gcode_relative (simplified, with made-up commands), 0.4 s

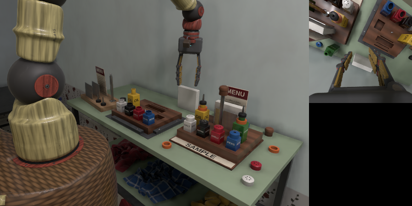R 618 -139 175, -1 1 -100, -28 96 1, 58. Base. Camera -282 -547 460, 78 50 -37, 54 -84 1

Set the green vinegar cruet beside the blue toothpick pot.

G91 G1 X25.5 Y-62.2 Z-8.6 A-0.1 B-0.1 C-15.5 S58.4
